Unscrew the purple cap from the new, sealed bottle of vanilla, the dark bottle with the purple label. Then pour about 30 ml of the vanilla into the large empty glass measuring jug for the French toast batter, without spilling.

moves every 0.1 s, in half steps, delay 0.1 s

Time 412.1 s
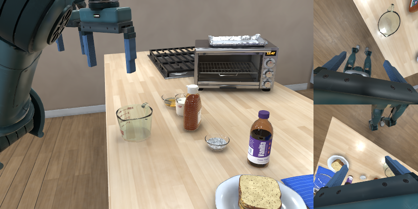C523 R471539394500600499418500558110e462500322 L428543469501600499582499443110e354502478

hold
R503502500498504501500
R506504501498508501500
R510510503495518504500
R514516505492528506500
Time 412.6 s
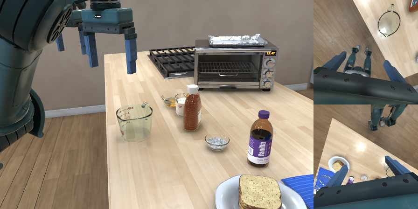C523 R472540394499600498421500561110e462500322 L428543469500600499582499443110e354502478

R519522505490540510500 L502500499500504500500
R525528506488552514500e516496523 L508500497500508500500
R530532510489560519500e527506525 L514502492500516500500
R534536511490566520500 L523504487501526502460
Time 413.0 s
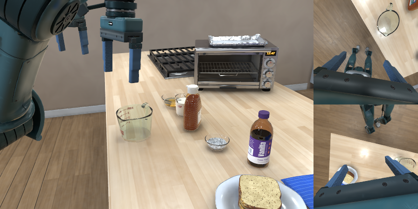C523 R476545396488599492446500584110e464498327 L429543468501600499580499440110e355502477

R535538513493570523500 L532506483501538502460
R534538514494570525500 L538506478500548500460
R533536517497570525500e517510509 L544506476500556500463
R536536520501572524500e516514501 L548508473500560500500
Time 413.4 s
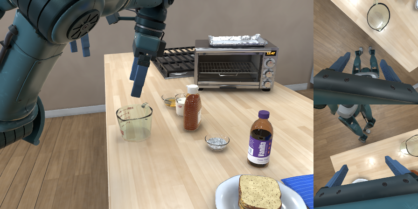C523 R483553399467595498496500600110e469500332 L436545464500600500557500418084e362505475

R539536521506572524500e514520489 L545506473500556500500
R539536521510570523500e513524480 L538506478500548500500
R540534522514570522500e509526473 L528504484500536500500
R543532523516570521500 L520504490500526500500
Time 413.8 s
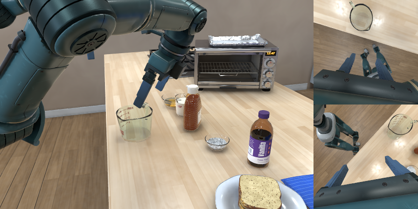C523 R492561404456587524549500587110e472504330 L446546459500600500521500402060e373509470

R544534521516570518500 L512502493500516500500
R547534522519570515500e492522463
R547534522523570513500e485514464
R549532520523570510500
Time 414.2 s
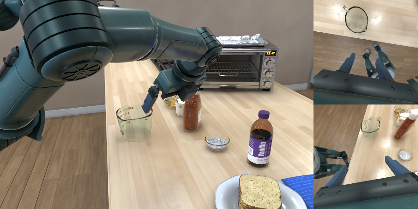C523 R502569409467575557587500550110e473510323 L448546457499600500511500401060e376510468

R553532520524572504500
R556534517524572502500
R557534514524570499500
R561534513525568496500
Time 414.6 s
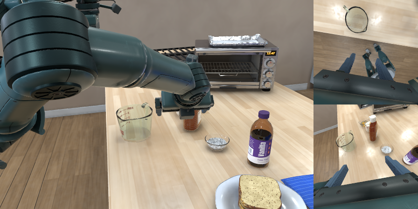C523 R513576413502562579600500498110e470513316 L448546458500600500511500401060e376510468

R565536513524566492500
R569538510523562490500
R571540511519560488500
R574542511517558487500e557578522
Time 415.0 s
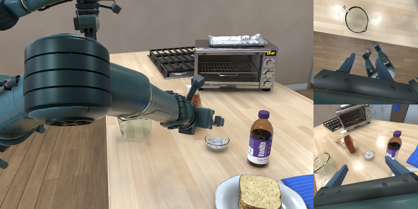C523 R528584416544546577587501451110e474521314 L448546458500600500511500401060e376510468

R574544511516554485500e557606519
R577546508513554485500e553644522
R578546506512554483500
R572544502509552483500
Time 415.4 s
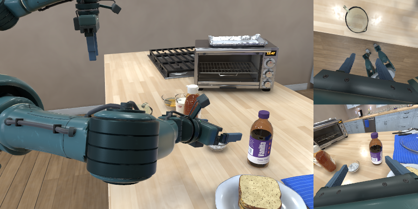C523 R544594419576532557559501420110e486543319 L448546458500600500511500401060e376510468

R561538501505546484500
R551530504505540486500
R540524502503530488500
R528516501503522490500
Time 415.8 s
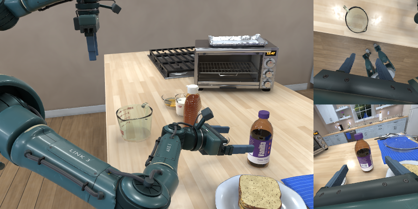C523 R557602420593521530531501405110e488578329 L448546458500600500511500401060e376510468

R517508499501514494500
R507504499
hold
hold
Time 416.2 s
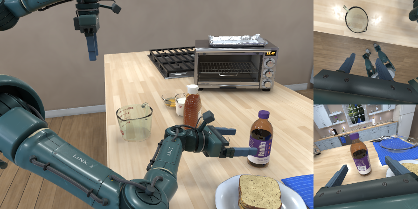C523 R560604420596518522523500403110e487586335 L448546458500600500511500401060e376510468

R505504506
R511508514
R520512523
R531516527500500500486
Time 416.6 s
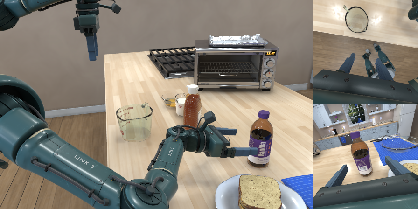C523 R562605422596518522523500403110e487588337 L448546458500600500511500401060e376510468

R545518529
R555518526
R559514520
R554510514502498499460
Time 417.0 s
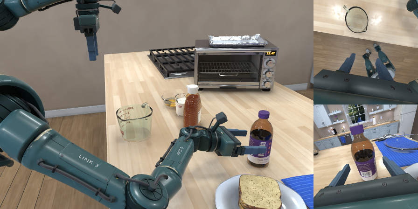C523 R572609428596518522523500403096e487592346 L448546458500600500511500401060e376510468

R543506510502498499460
R528504506500500500460
R514502502500500500460
R504500502500500500460
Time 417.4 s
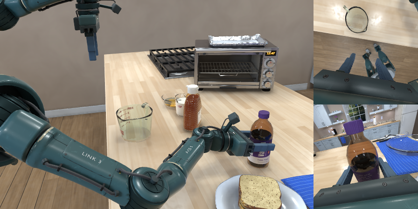C523 R580610430596517523523500403066e488593353 L448546458500600500511500401060e376510468

R502500499500500500490
R502500499500500500490
R502500499500500500490
hold
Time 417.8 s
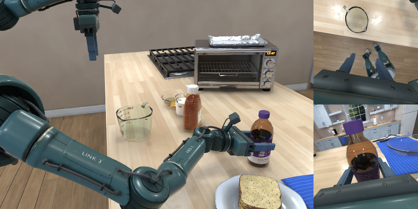C523 R581610430596517523523500403066e488593354 L448546458500600500511500401060e376510468

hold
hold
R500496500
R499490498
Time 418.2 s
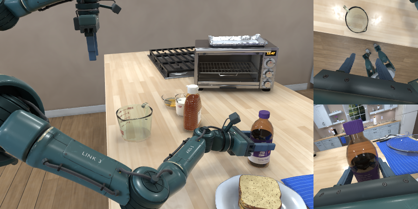C523 R581610430596517523523500403066e488593354 L448546458500600500511500401060e376510468

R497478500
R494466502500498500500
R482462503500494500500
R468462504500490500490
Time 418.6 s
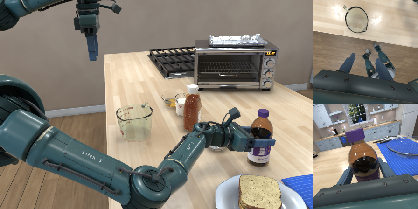C523 R580605430595517524524500403067e489591352 L448546458500600500511500401060e376510468

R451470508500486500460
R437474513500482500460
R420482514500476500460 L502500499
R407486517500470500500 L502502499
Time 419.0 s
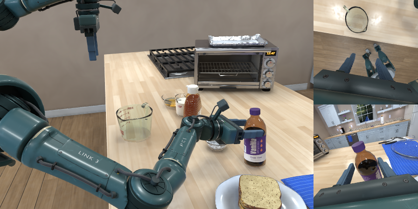C523 R567598432592517535536500407068e489587344 L448546458500600500511500401060e376510468

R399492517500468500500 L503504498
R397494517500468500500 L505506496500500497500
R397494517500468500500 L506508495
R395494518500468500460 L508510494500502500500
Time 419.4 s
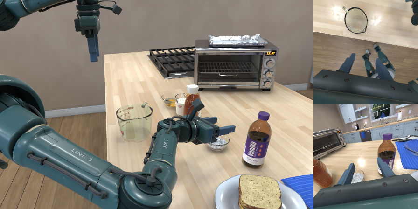C523 R545596435581517556557500418061e488579331 L449547457501600500511500401060e376510468

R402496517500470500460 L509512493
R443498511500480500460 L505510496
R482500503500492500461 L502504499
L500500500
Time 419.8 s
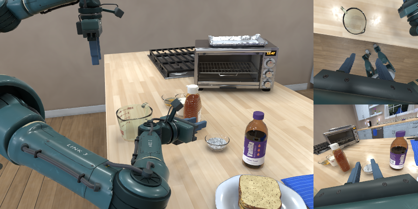C523 R529595437570517569570500429025e488572325 L450549456500600500510500401060e378511468

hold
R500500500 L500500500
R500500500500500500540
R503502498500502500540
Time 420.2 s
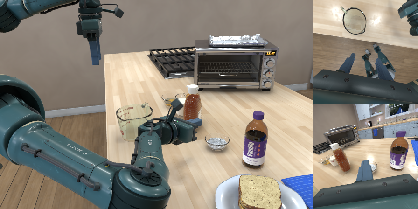C523 R529595437570517569570500429000e488572325 L450549456500600500510500401060e378511468

R508502497500506500540
R514506492500510500540
R523508487500514500540
R532512483500520500540
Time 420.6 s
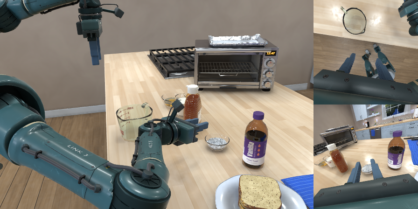C523 R531596436574517565566500425034e488573326 L450549456501600500510500401060e378511468

R540514479500524500540
R546516475500528500540
R551518471500532500540
R551518471500532500540
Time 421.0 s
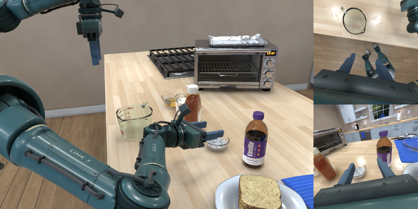C523 R540599431585517550551500414070e487579329 L450549456501600500510500401060e378511468

R549518472500530500536
R542516475500526500500
R534514479500522500500
R526510485500518500500
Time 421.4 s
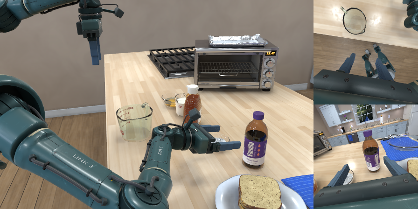C523 R550603426593517531532500405106e487586334 L450549456501600500510500401060e378511468

R519506488500514500500
R509504493500508500500
R503502498
hold
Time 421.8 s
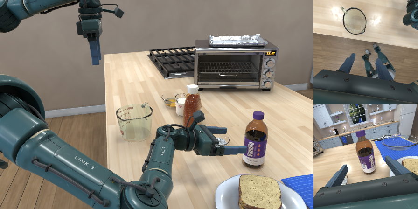C523 R554605424596517523523500403110e486589337 L450549456501600500510500401060e378511468

hold
R507502502500500500486
R517504502
R531508507
R543510510
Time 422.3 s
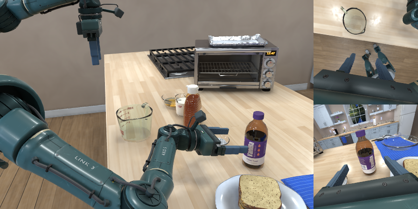C523 R556605424596517523523500403101e486589338 L450549456501600500510500401060e378511468

R554514511
R560514512
R557516512
R551514511500502500460
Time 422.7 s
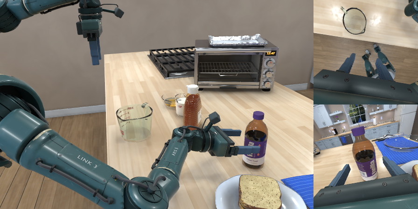C523 R567608426596517523523500403096e487591344 L450549456501600500510500401060e378511468

R539510508500502500460
R524506504500500500460
R511502501500500500460
R503500500500500500460
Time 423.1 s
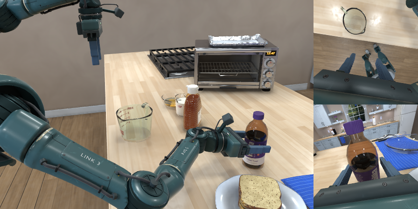C523 R576610428596517522522500403076e487593350 L450549456501600500510500401060e378511468

R501500502500500500460
R500500500500500500490
R500500500500500500490
R500500500500500500490
